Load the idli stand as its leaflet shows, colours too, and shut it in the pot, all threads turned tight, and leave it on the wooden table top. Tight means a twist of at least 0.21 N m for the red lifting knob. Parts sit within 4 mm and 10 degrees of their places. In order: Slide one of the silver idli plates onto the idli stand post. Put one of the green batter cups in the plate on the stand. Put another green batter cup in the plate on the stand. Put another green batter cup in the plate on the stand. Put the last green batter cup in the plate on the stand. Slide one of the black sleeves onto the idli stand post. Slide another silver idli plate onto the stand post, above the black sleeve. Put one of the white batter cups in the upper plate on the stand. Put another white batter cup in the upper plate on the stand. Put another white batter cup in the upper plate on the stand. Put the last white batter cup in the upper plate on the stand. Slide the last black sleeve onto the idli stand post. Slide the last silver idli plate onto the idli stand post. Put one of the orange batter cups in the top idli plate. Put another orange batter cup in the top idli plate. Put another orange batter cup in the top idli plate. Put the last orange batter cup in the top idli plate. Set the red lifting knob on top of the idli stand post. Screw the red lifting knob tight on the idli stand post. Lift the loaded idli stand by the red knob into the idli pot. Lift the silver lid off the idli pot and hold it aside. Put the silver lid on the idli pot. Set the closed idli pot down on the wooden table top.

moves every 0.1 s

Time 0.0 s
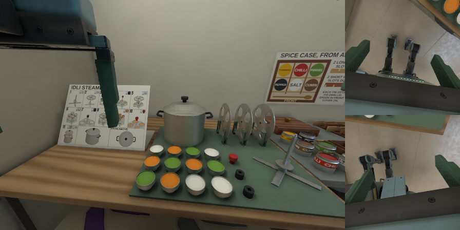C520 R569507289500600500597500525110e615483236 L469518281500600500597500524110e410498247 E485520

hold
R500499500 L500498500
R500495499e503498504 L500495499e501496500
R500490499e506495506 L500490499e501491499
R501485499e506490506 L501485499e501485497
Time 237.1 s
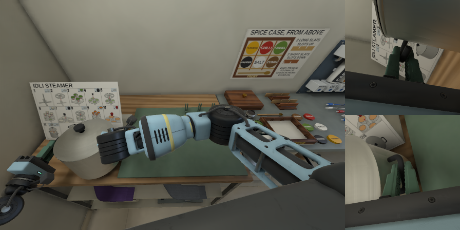C545 R447610322467575558591541498009e539569308 L385608318499502600499600498011e360560206 E488545

R490510496e492506495 L494509499
R497510498e498506497 L501509500
R499508498e500504498 L503507501
Re501503500 L503506501
hold
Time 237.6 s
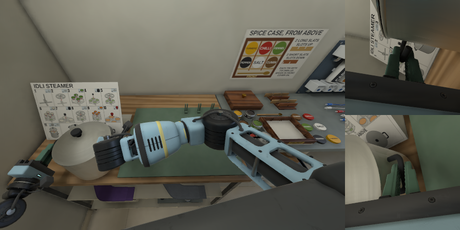C545 R442615321466573560591542500010e536572307 L381612317499499600499600501011e360563208 E488545

hold
hold
R499504501497500500523 L504502501498501498521
R499503501 L504500501
R499502501
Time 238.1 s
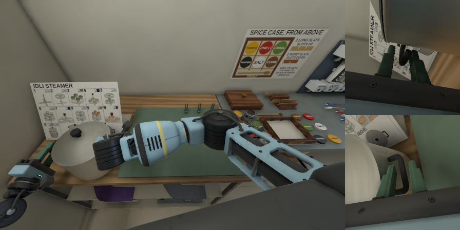C545 R442615321466574558591542499030e536571307 L382612317500500600500600500032e360563208 E488545

L499501500499500499500
R500500499
hold
R499500499500499500500
hold
hold
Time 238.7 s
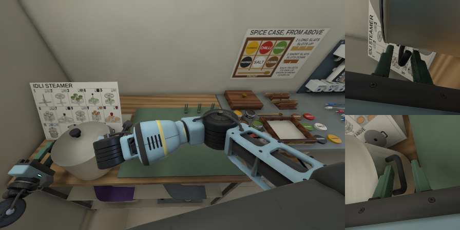C545 R442615321466574558591542500032e536571307 L382612317500500600500600500032e360563207 E488545

R501496496 L500500494
R503492492 L500500487
R506484486 L500500478
R510479483e504490505 L500499470
R512472483e504486505 L501492464
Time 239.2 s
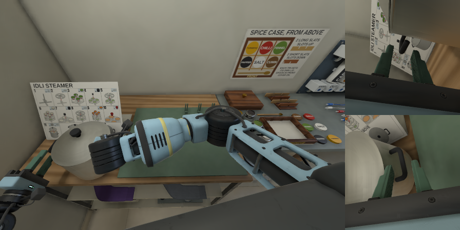C545 R445607315465574558591542500032e537569308 L382612307499501600501600499032e359559202 E488545

R512467483e502485505 L501485461
R511461483e500483504 L500480462
R510460483e498482504 L501481466
R509460485e496481503 L500484476
R508467487e496485502 L500492486
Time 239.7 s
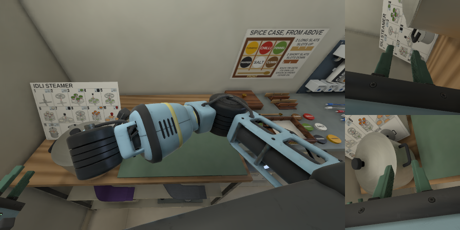C545 R451587306465574557591542500032e537560310 L382603290499501600501600499032e360545190 E488545

R505476492e496488501 L500495494
R503485495
L500500500
hold
R500500500
hold
R501499500 L500499500
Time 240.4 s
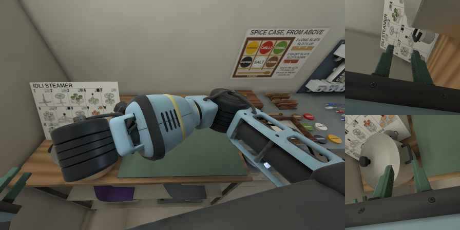C545 R452581304466574558591542500032e537556311 L382602288499500600501600500032e360543188 E488545

R506500502 L500497500
R514500504500499500500 L499493499
R528500507500497500500 L499487499
R540500510500496500500e545502511 L499480498
R548500513500495500500e556502510 L498472497
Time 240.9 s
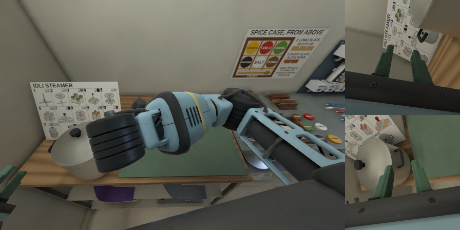C545 R463581307464574556591542503032e549557314 L382597288499500600501600500032e361539186 E488545

R551499514500495500500e562502506 L497467497
R553500514500495500500e566503501 L497465497
R553500513500495500500e568502495 L497465497
R549501512500495499500e565501490 L497471497
R544500511500495499500e560499486 L498477497
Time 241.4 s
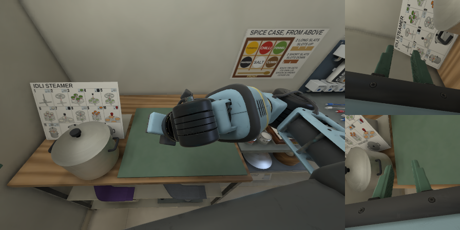C545 R491581314458574553590542512032e584559313 L380580287499500600501600500032e366527177 E488545

R532500509499497500500 L498485498
R520500506499498500500 L499491499
R509500503 L499495500
hold
hold
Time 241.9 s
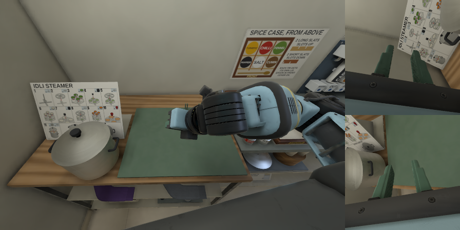C545 R501581317456574550589542515032e598559308 L380575286500500600501600500032e368524174 E488545

hold
hold
hold
hold
hold
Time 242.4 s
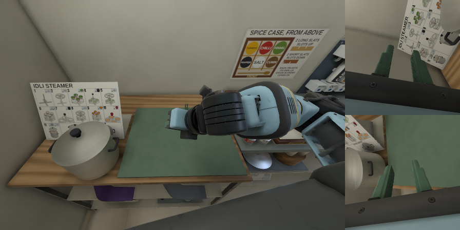C545 R501581317456574550589542515032e598559308 L380575286500500600501600500032e368524174 E488545

hold
hold
hold
hold
hold
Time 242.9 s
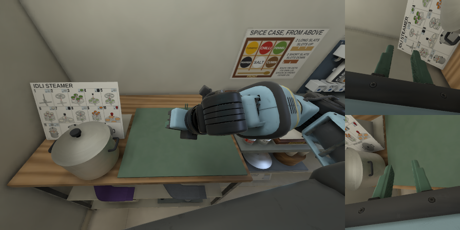C545 R501581317456574550589542515032e598559308 L380575286500500600501600500032e368524174 E488545

done
